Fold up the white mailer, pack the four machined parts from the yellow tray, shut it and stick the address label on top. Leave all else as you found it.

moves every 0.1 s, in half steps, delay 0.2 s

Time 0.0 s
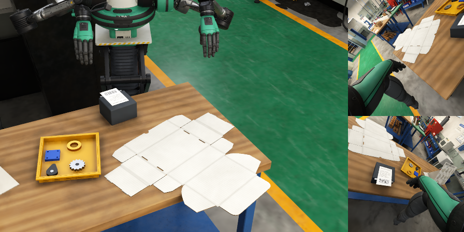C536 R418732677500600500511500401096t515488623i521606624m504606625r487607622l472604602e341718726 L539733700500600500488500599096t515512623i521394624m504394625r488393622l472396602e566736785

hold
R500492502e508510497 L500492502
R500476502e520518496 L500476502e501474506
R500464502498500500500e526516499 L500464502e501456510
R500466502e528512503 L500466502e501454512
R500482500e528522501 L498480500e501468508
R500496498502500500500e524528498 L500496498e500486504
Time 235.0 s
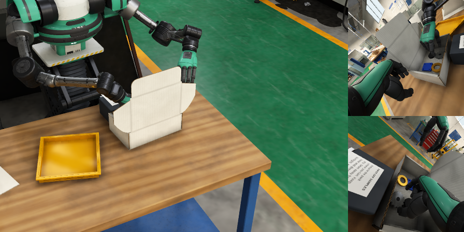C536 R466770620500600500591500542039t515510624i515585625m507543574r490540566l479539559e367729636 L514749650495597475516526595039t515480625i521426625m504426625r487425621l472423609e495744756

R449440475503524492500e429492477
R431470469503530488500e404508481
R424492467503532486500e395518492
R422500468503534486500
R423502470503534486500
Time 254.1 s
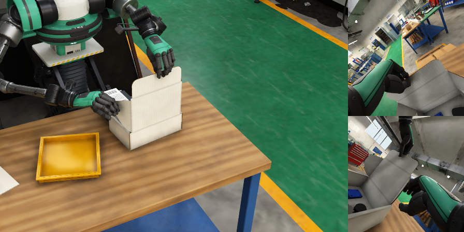C536 R450747594572567482565426483033t515523625i521571625m504571625r488572621l472574609e324737640 L492712606514597478448526581000t515459624i521447625m501448625r487447622l472446609e483715709

R535498529500510498500e537568530 Lt506458474m504515491l500501500
R528500517500510500500
R497498494500500500500i500502500
R465500473500492502500
R447498455502498504500
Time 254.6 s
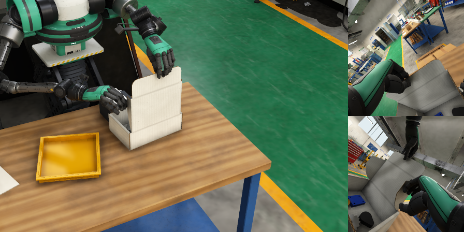C536 R456747601570567476563426479032t515523625i521569625m504571625r488572621l472574609e328745644 L492712606514597478448526581000t515459624i521447625m502448625r487447622l472446609e483715709

R447498449505504508500
R453498456505506510500
R458496460503506508500
R476500478
hold
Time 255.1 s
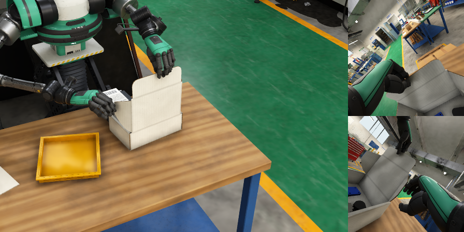C536 R445747591568570478567429478033t515523625i521571625m504571625r488572621l472574609e318727637 L493712606514597478448526581000t515459624i521447625m503448625r487447622l472446609e483715709

Ri500499500
hold
L496500502496498498500t505462478i498519490m503514492l500502500
L491502513487498491500t504466482i499517492m503513493
L486504521479496486500t504469485i498515493r501507496
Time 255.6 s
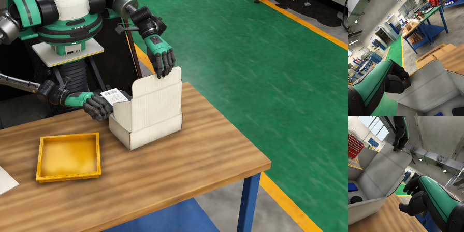C536 R442747588566572478568430476033t515523625i521571625m504571625r488572621l472574609e317724637 L493712606514597478448526581000t515459624i521447625m503448625r487447622l472446609e483715709

L483504528476494484500t503471486i499514494m503512493
L483506528474494484500t503472487i503513495m500510495
L485506528474494484500t503472488i503512495m500509495r501506497
L484506526474494484500t503473488i501511495m502510494l501503499
L488510521474496482500t502474488m501509495
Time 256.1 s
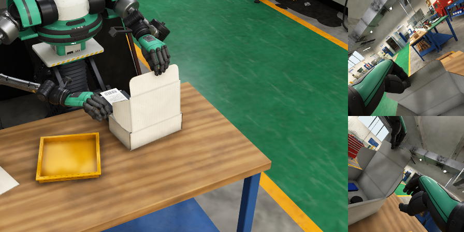C536 R442747588566572478568430476033t515523625i521571625m504571625r488572621l472574609e317724637 L490712610524590465450543575000t514460625i518447625m503448625r487447621l471446609e487725717

L490512519472498481500i500510495
L490512517470498481500e508534541
L491514515470498481500t502474489e506532540
L493518513470498481500i499510496e502532536
L493522511472498483500t502475489
